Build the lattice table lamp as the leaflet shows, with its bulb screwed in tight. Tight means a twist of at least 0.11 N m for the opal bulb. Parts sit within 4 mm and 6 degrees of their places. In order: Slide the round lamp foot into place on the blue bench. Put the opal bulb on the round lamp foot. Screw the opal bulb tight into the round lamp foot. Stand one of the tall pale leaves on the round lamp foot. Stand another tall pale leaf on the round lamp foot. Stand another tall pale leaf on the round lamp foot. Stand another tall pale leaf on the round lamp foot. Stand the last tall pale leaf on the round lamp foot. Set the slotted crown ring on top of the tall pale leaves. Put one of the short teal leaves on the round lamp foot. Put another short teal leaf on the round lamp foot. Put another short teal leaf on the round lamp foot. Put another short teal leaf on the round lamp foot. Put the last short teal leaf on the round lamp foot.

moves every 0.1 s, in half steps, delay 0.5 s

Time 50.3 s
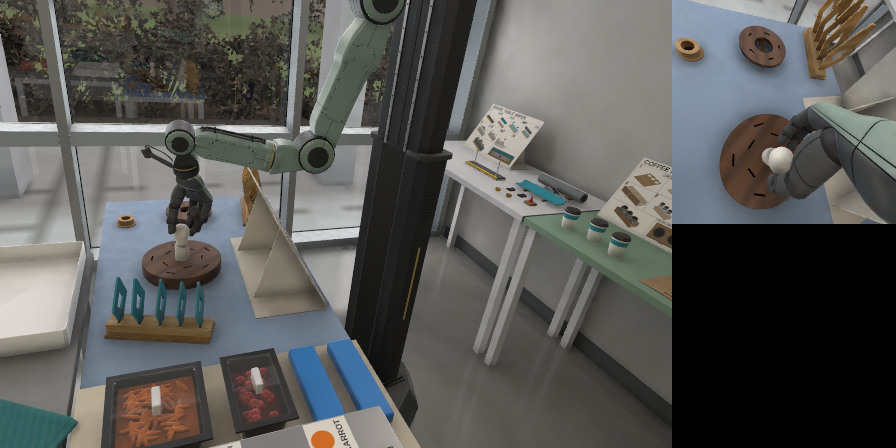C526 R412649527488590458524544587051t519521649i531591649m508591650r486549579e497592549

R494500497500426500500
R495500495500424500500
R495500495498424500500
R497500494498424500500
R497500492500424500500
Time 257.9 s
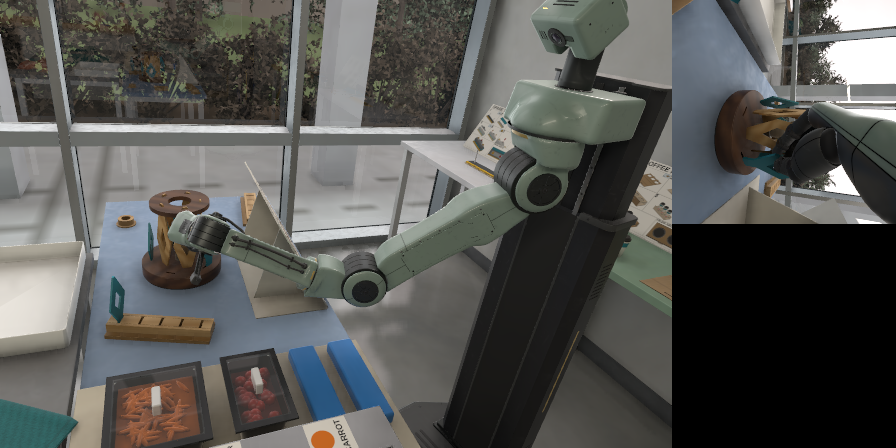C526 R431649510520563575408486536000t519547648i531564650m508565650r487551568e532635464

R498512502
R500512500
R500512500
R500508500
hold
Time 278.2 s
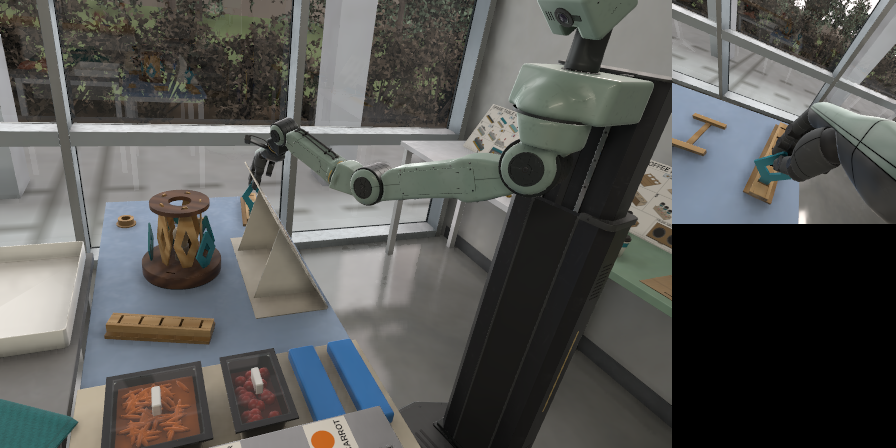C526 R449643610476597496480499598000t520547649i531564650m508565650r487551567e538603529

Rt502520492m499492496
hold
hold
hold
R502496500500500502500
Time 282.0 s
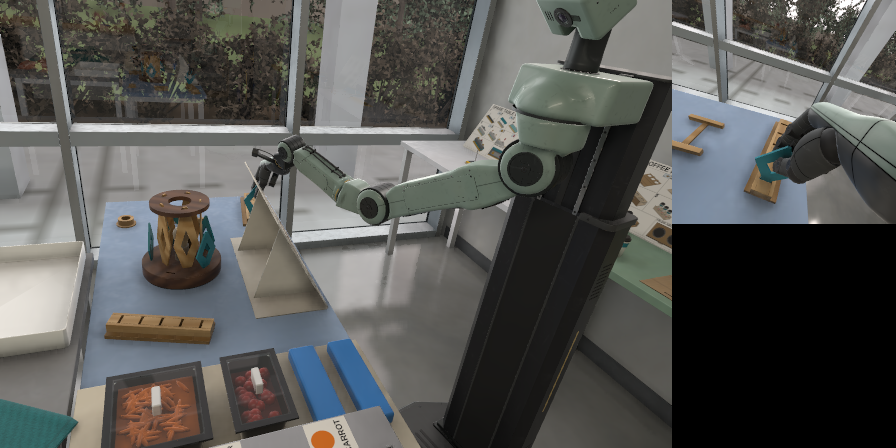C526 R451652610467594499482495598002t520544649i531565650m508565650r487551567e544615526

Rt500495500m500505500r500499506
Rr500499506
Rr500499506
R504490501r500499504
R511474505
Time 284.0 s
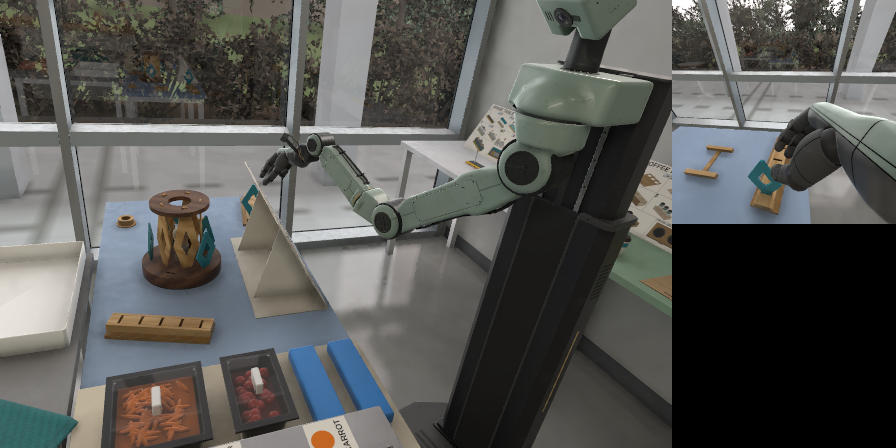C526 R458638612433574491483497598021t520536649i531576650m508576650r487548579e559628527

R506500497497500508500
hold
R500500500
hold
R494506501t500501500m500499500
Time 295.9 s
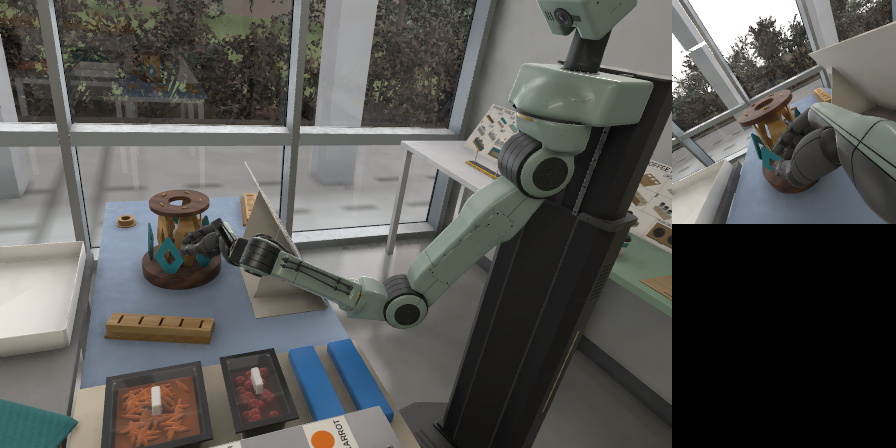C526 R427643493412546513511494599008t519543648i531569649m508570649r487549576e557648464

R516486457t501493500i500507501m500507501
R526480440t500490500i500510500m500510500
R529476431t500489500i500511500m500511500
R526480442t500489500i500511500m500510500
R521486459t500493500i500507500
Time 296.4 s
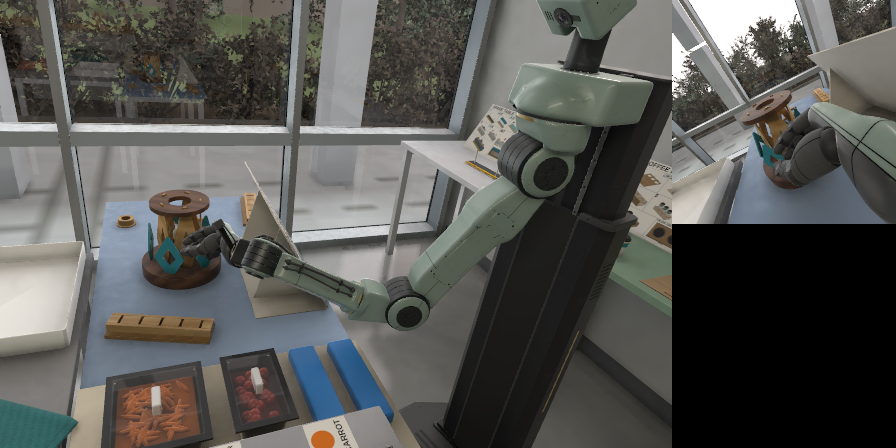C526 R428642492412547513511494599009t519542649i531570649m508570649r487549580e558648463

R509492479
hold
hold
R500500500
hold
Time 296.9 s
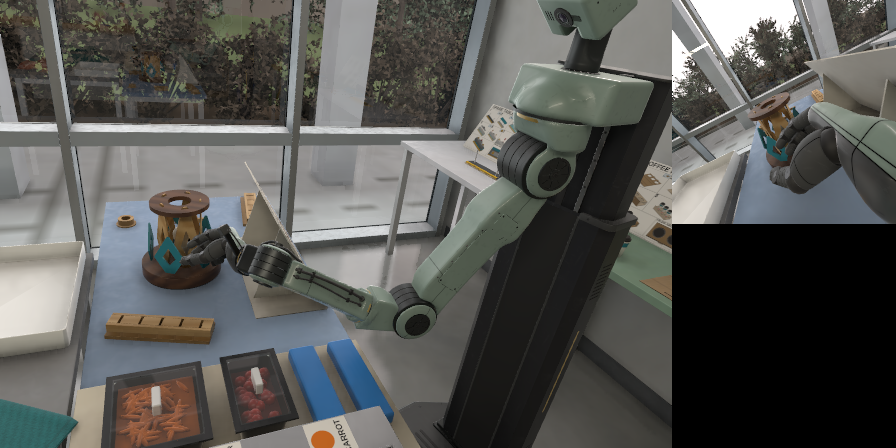C526 R434638477412546513511494599035t519529649i531583650m508583650r487549580e560649458

hold
hold
hold
hold
hold
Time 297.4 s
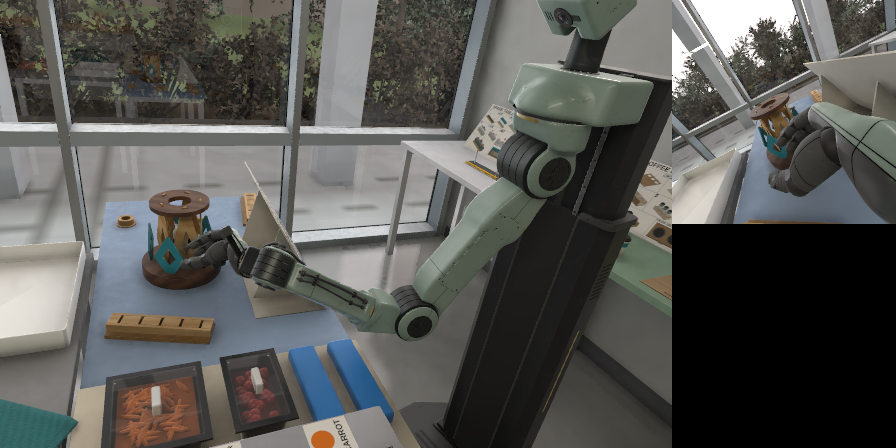C526 R435637474412547513511494599041t519526649i531587650m508586650r487549580e561649456

hold
hold
hold
hold
hold
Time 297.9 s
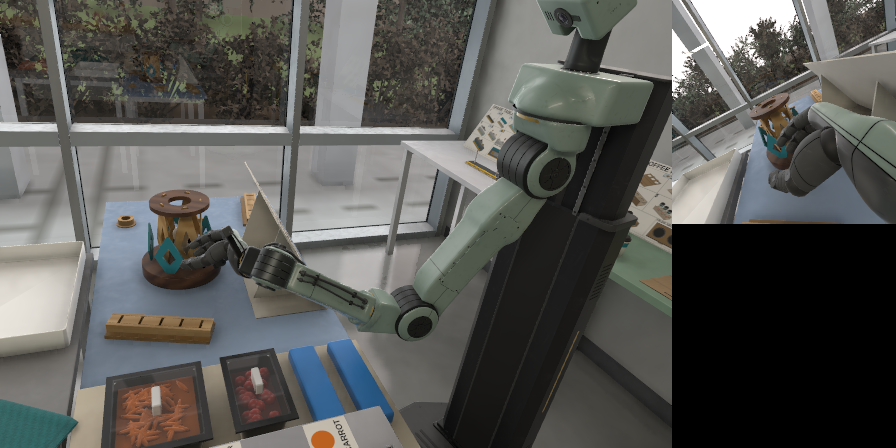C526 R435637474412547513511494599041t519526649i531587650m508586650r487549580e561649456

done
